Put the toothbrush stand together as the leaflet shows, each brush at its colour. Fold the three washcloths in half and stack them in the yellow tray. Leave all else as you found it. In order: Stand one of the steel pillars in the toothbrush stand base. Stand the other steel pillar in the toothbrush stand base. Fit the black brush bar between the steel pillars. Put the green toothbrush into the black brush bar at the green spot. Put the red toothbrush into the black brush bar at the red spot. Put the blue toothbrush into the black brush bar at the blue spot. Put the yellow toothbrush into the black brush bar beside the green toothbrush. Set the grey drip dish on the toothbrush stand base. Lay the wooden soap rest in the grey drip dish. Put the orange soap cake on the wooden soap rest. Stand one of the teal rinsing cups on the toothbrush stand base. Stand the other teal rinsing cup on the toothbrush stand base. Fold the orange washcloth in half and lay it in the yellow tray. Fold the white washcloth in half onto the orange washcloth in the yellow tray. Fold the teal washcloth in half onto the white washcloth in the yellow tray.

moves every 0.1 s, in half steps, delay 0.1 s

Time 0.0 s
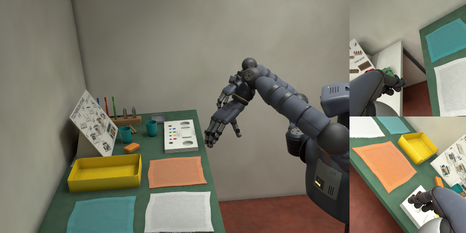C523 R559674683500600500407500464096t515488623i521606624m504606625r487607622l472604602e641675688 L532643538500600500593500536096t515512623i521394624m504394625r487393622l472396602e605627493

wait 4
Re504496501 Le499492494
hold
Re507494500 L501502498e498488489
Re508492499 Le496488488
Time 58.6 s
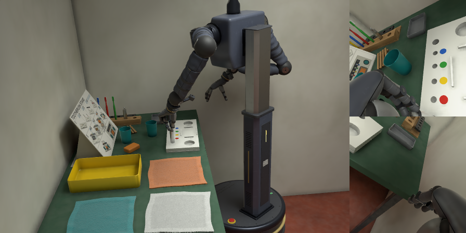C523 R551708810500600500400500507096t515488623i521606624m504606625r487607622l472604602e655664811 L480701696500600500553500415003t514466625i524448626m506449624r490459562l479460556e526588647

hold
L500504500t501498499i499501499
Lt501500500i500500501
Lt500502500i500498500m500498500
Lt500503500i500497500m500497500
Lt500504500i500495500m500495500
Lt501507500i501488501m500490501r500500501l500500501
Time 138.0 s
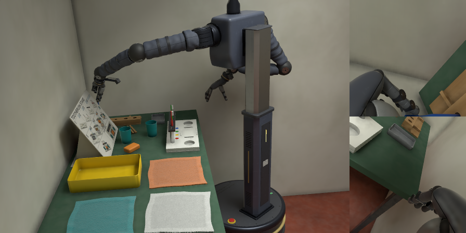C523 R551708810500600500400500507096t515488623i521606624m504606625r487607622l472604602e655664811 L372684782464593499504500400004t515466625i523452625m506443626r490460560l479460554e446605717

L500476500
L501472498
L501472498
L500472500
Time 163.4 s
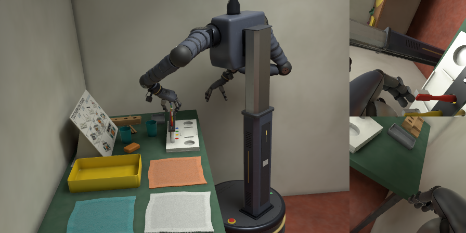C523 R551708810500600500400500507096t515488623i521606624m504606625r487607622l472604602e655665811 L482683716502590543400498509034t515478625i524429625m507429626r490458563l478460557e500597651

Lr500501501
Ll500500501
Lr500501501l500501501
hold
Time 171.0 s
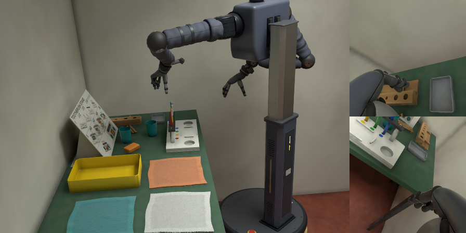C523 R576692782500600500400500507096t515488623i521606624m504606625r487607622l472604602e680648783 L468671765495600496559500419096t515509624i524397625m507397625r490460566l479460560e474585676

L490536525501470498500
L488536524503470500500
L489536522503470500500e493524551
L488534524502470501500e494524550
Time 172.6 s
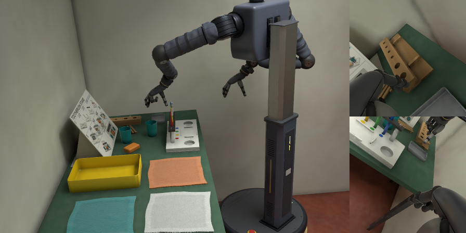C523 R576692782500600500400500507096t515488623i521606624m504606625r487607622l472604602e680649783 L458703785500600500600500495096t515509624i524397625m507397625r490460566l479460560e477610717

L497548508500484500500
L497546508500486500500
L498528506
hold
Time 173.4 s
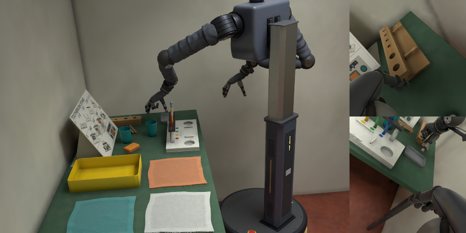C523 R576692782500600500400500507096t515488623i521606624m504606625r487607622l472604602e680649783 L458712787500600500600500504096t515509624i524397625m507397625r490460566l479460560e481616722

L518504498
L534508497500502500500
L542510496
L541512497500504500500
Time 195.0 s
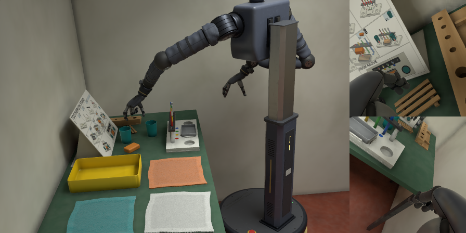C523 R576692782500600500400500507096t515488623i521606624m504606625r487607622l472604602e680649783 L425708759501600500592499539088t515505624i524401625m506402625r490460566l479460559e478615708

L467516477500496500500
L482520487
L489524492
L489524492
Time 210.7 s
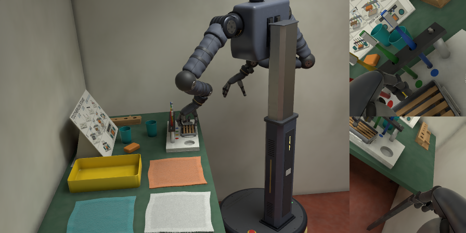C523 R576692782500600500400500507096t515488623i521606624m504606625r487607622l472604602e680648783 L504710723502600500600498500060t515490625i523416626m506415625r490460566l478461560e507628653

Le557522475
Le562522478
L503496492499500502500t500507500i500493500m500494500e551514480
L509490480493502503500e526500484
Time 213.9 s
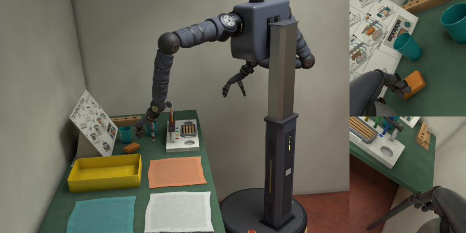C523 R575692782500600500400500507096t515488623i521606624m504606625r487607622l472604602e680649783 L448705681497600496578500437073t515497625i523409626m506410625r490460566l478461560e489583648

L462510529504504498500e532560479
L460508525503504500500e551582473
L450508526501504498500e556604483
L445512525502504497500e539602511
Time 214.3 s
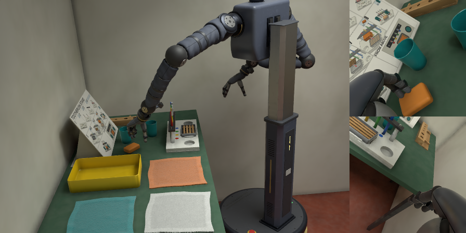C523 R576693782500600500400500507096t515488623i521606624m504606625r487607622l472604602e680648783 L438708687498600498576500435073t515497625i523409626m506410625r490460566l478461560e497598643

L457516526504504498500e515576528
L477524518
L487526511
L490522507
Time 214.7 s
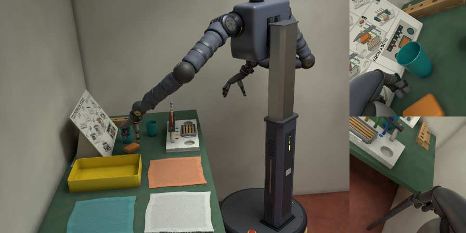C523 R575692782500600500400500507096t515488623i521606624m504606625r487607622l472604602e680648783 L429711692500600500574500433073t515497625i523409626m506410625r490460566l478461560e502615647

L492514504
hold
L500500500
hold
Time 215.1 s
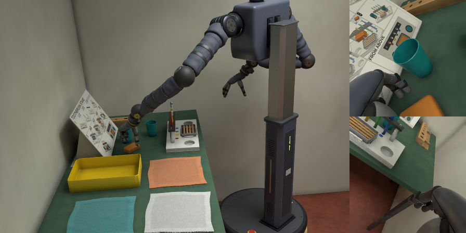C523 R576692782500600500400500507096t515488623i521606624m504606625r487607622l472604602e680648783 L427715693500600500574500433073t515497625i523409626m506410625r490460566l478461560e502620650

hold
hold
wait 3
L500510500t500497500i500502500m500503500
L500522500t500496500i500503500m500504500
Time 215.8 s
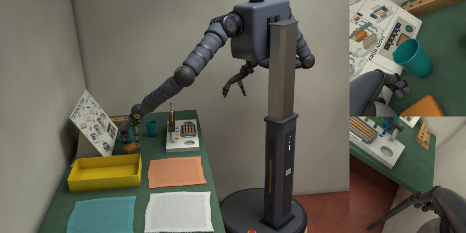C523 R576692782500600500400500507096t515488623i521606624m504606625r487607622l472604602e680648783 L427715693500600500574500433073t515497625i523409626m506410625r490460566l478461560e502619650

L500526500i500504500
L500526500i500501500
L499522502t500493500i500502500m500504500r500500498l501500498
L500518500t500499500i501500500m500501500r499500500l501500500
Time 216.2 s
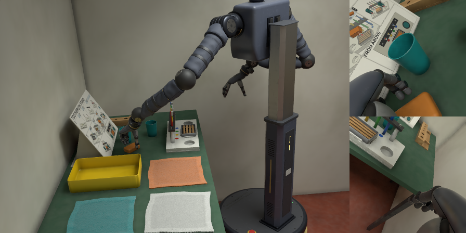C523 R575692782500600500400500507096t515488623i521606624m504606625r487607622l472604602e680648783 L427720693500600500574500433065t515493625i523412626m506414625r490460566l478461560e504626654

L500510500t500495500i500503500m500502500r500500499l500500499
Lt500503500i500501500m500498500r500500501l500500501
hold
Li500499500
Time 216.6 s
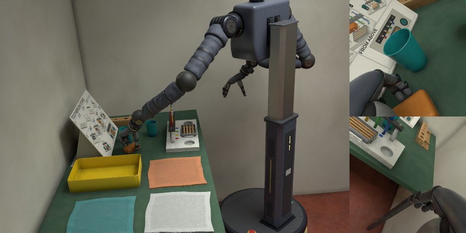C523 R576692782500600500400500507096t515488623i521606624m504606625r487607622l472604602e680648783 L427722693500600500574500433061t515491625i524414626m506415625r490460565l479461559e504627655

Lt500496500i500503500m500504500
Lt500496500i500504500m500505500
Lt500496500m500505500
Lt500496500i500505500m500505500
Lt500496500m500505500
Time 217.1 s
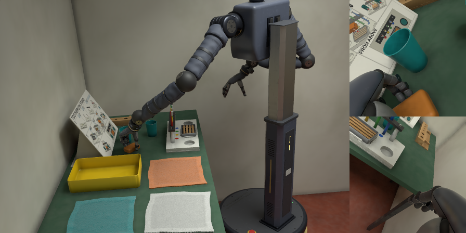C523 R576692782500600500400500507096t515488623i521606624m504606625r487607622l472604602e680648783 L427722693500600500574500433055t515489625i524418626m506419625r490460566l479461560e504627655

Lt500496500i500505500m500505500
Lt500496500i500505500m500501500
Lt500501500i500506500m500499500
Lt500498500i500501500m500501500
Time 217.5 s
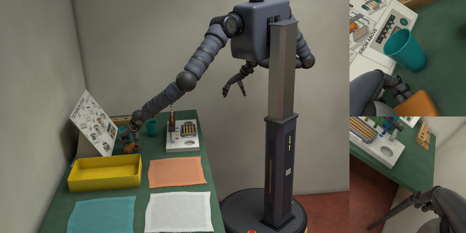C523 R576692782500600500400500507096t515488623i521606624m504606625r487607622l472604602e680648783 L427722693500600500574500433048t515486625i524423626m506423625r490460566l479461560e504627655

Lt500492499i500503499m500504499r500500499l500500499
Lt501486498i499504499m500507499r500500497l500500497
Lt501486498i499506499l501500497
Lt501486498i499508499m500507499r500500497
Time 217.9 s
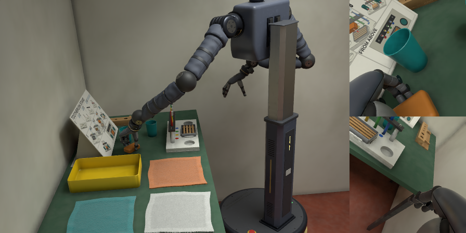C523 R576692782500600500400500507096t515488623i521606624m504606625r487607622l472604602e680648783 L427722693500600500574500433046t515484624i524423625m506424625r490460564l479461558e504627655

Lr500500497l501499498
Lm500507498l500500498
Lr500500497l500500498
Lr500500497l500500498
L500498500
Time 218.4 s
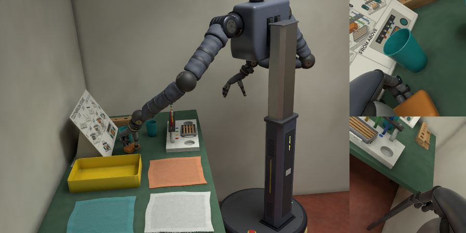C523 R576692782500600500400500507096t515488623i521606624m504606625r487607622l472604602e680648783 L427722693500600500574500433045t515484624i523424625m506424625r490460559l479460554e504627655

L500492500r500499498l500499498
L503484500
L503480500
L503480500r499499499l500499499
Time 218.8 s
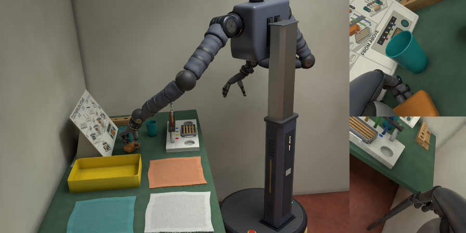C523 R575692782500600500400500507096t515488623i521606624m504606625r487607622l472604602e680648783 L428720693500600500574500433045t515484624i523424625m506424625r491459557l479459552e503624653

L502478501
L502480501
L500488500r500498499l500500499
hold
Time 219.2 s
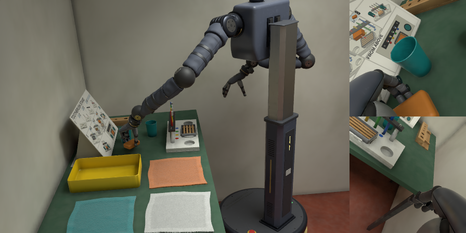C523 R576692782500600500400500507096t515488623i521606624m504606625r487607622l472604602e680648783 L428716693500600500574500433045t515484624i523424625m506424625r490459557l478458552e503621650

hold
L515482489499498502500
L531466480498496503500
L530468482
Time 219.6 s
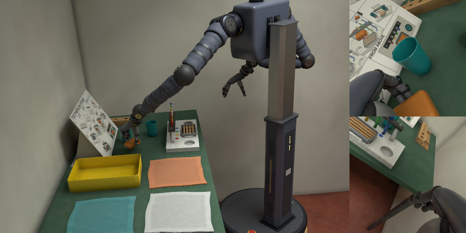C523 R575693782500600500400500507096t515488623i521606624m504606625r487607622l472604602e680648783 L431713691499600499575500434045t515484624i523424625m506424625r490457556l478458551e502613646

L523478489500498500500
L516482492498498499500
L516486502e468446504
L516486502500500500500e453434521
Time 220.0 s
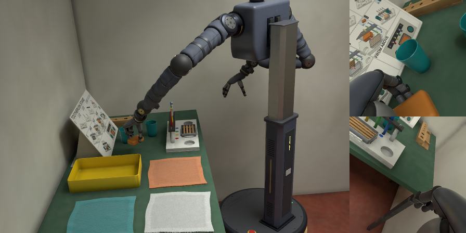C523 R576692782500600500400500507096t515488623i521606624m504606625r487607622l472604602e680648783 L435709689499600498576500435045t515484624i523424625m506424625r490457556l478458551e500605643

Re500504500 L520486497500498503500e451430527
L525490486496496502500e465444522
L528494481493494503500e480458515
L533498482494494501500e492472504
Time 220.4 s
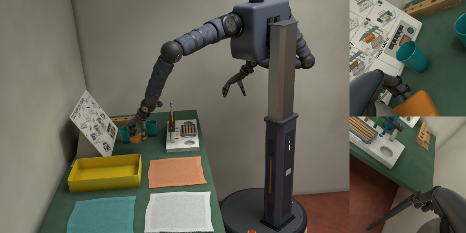C523 R575692782500600500400500507096t515488623i521606624m504606625r487607622l472604602e680648783 L440707687497600496578500437045t515484624i523424625m506424625r490457556l478458551e490589648

L530496485496494502500
L543498484493494503500
L560494481492490504500
L573492476489488505500
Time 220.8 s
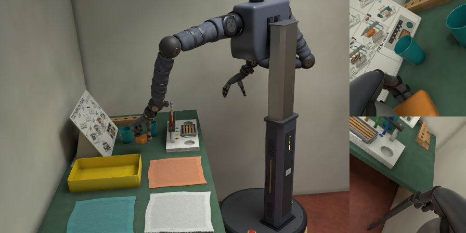C523 R575693782500600500400500507096t515488623i521606624m504606625r487607622l472604602e680648783 L447706684495600492581500441045t515484624i523424625m506424625r490457556l478458551e489586648

L579492472488488506500
L579492472488486506500
L577492474489486505500
L577492474489488505500
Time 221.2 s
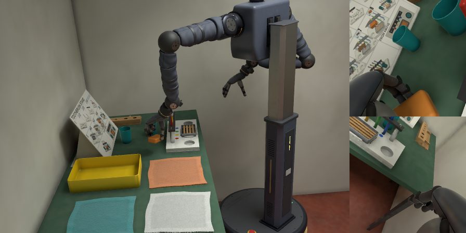C523 R576692782500600500400500507096t515488623i521606624m504606625r487607622l472604602e680648783 L466704677491598482587499451045t515484624i523424625m506424625r490457556l478458551e489580648

L575492475490488507500
L575492475490488507500
L576492476489488505500
L574494489492484504500
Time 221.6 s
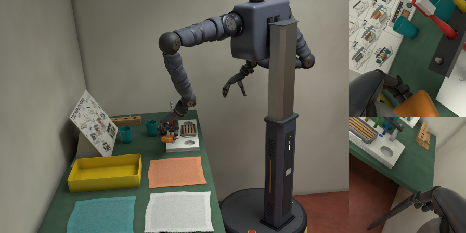C523 R575692782500600500400500507096t515488623i521606624m504606625r487607622l472604602e680648783 L480702672489596475591500458045t515484624i523424625m506424625r490457556l478458551e489581648

L568498514496480502500
L566502532497478500500
L563502540500478500500
L564502538500478500500
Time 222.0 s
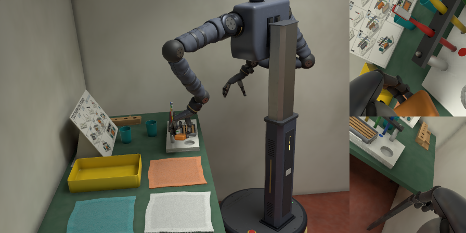C523 R575692782500600500400500507096t515488623i521606624m504606625r487607622l472604602e680648783 L497702676492595470597500474045t515484624i523424625m506424625r490457556l478458551e493593645

L564502538500476500500
L549502542501480498500
L523504551506488499500
L505504558507492500500e511544513
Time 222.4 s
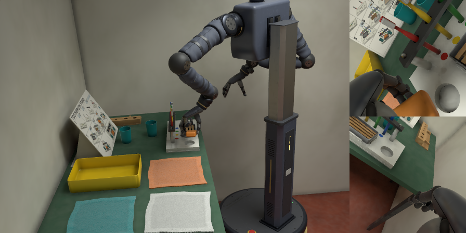C523 R576692782500600500400500507096t515488623i521606624m504606625r487607622l472604602e680648783 L507702684497595470599500487045t515484624i523424625m506424625r490457556l478458551e498603644

L500504562507494500500e507542515
L500504562506494499500
L503504558506494499500
L501504557508492499500
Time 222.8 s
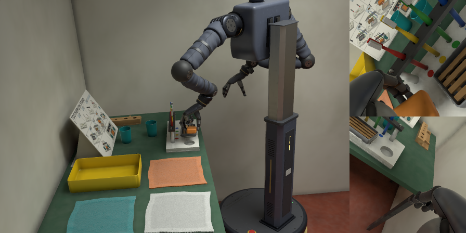C523 R575692782500600500400500507096t515488623i521606624m504606625r487607622l472604602e680649783 L507703699498597475600500493045t515484624i523424625m506424625r490457556l478458551e501615648

L500504559508492499500
L498504555510494500500
L494506547514496500500
L491510540517498500500
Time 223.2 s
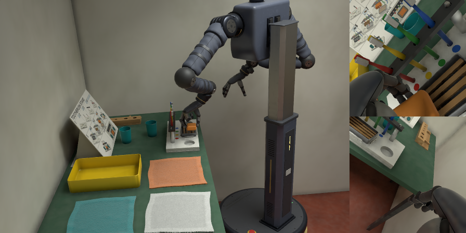C523 R576692782500600500400500507096t515488623i521606624m504606625r487607622l472604602e680649783 L507704709500598482600500497045t515484624i523424625m506424625r490457556l478458551e503621651

L492510539519498501500
L492508539520498499500
L492510539520498499500
L492510531514498500500
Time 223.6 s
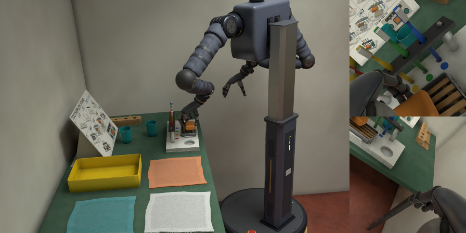C523 R576692782500600500400500507096t515488623i521606624m504606625r487607622l472604602e680649783 L505707719500600496600500499045t515484624i523424625m506424625r490457556l478458551e504624652

L493512517
L493512510
L494512508e497506510
L497510505
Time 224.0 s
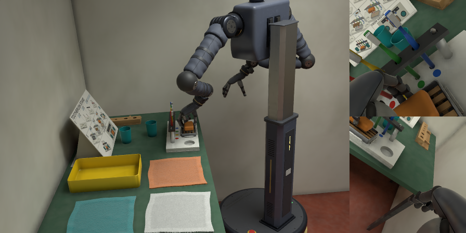C523 R576692782500600500400500507096t515488623i521606624m504606625r487607622l472604602e680648783 L503710723500600500600500500045t515484624i523424625m506424625r490457556l478458551e505627654

hold
L500500500
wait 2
L500502500
L500506500
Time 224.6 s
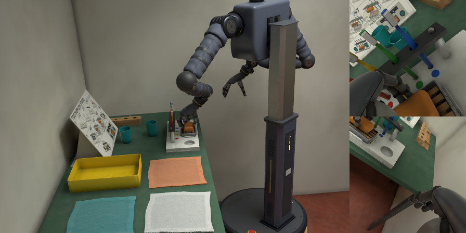C523 R576692782500600500400500507096t515488623i521606624m504606625r487607622l472604602e680648783 L503711723500600500600500500045t515484624i523424625m506424625r490457556l478458551e505627654

L500508500
L500506500
hold
hold
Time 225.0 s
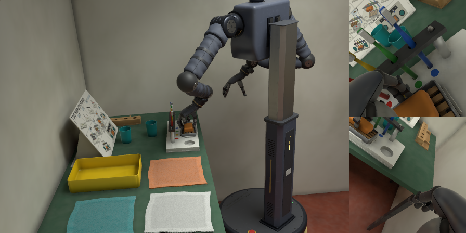C523 R576693782500600500400500507096t515488623i521606624m504606625r487607622l472604602e680648783 L503712723500600500600500500045t515484624i523424625m506424625r490457556l478458551e505628655

hold
L500504500t500493499i500503499m500503499
Lt500499500i500500501m500500501
Lt500501500i500498500m500498500
Lt500502500i500497500m500497500
Lt500503500i500496500m500497500
Lt500503500i500497500
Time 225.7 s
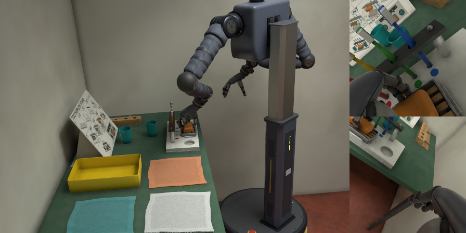C523 R576693782500600500400500507096t515488623i521606624m504606625r487607622l472604602e680648783 L503712723500600500600500500050t515487624i524421626m506422625r490457556l478458551e505628655

Lt500501500i500498500m500498500r500501502l500501501
Lr500502506l501502505
Lr500501504l500501504
Lm500499500r500503504l501501503
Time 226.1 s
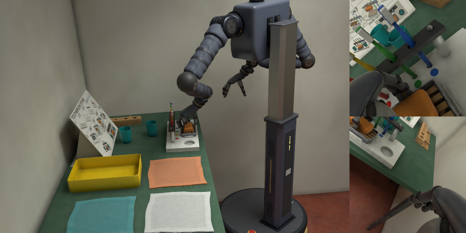C523 R576692782500600500400500507096t515488623i521606624m504606625r487607622l472604602e680648783 L503712723500600500600500500054t515488624i524419626m506419625r490459560l478460555e505628655

Lr500502504l500500502
hold
Ll500500502
L502494501r500499502
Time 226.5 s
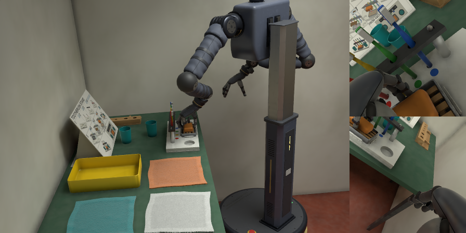C523 R576692782500600500400500507096t515488623i521606624m504606625r487607622l472604602e680648783 L503712723500600500600500500054t515488624i524419626m506419625r490461564l478460557e505628655

L502486501l501500502
L503478500
L503476500
L503478500l500500501
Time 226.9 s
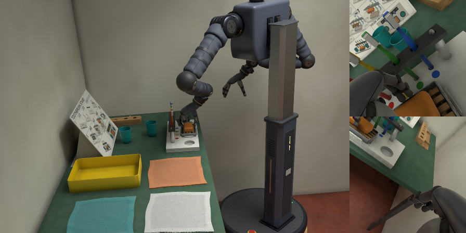C523 R576692782500600500400500507096t515488623i521606624m504606625r487607622l472604602e680648783 L503709723500600500600500500054t515488624i524419626m506419625r490460566l479460559e505627654

L503478500
L503482500
hold
L500498500
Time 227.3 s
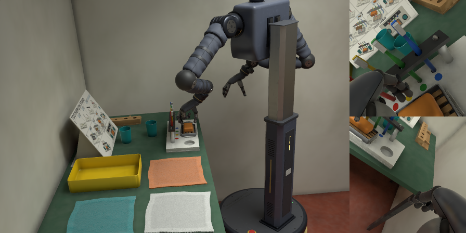C523 R576692782500600500400500507096t515488623i521606624m504606625r487607622l472604602e680648783 L504705723500600500600500500054t515488624i524419626m506419625r490460566l478460559e504625653

hold
hold
L505498528t500508500i500491500m500491500
L508494557t500515500i500484500m500484500
L512494570500502500500
